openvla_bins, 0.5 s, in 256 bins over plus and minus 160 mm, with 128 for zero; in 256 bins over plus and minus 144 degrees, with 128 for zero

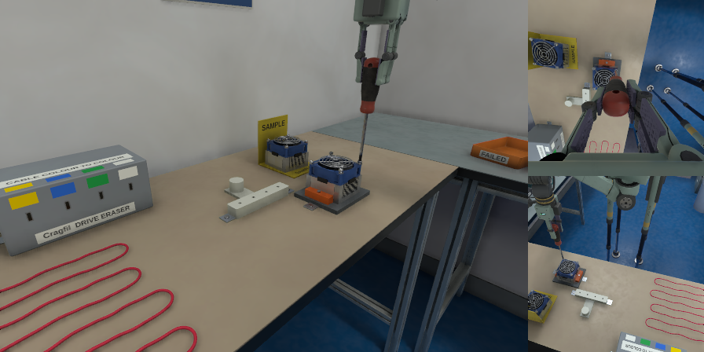R 215 -203 615, -1 92 40, 77 26 -58, 33. Base. Camera 1128, 1 -92 -40

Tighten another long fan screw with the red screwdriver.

128 128 128 128 149 137 50 128 128 128
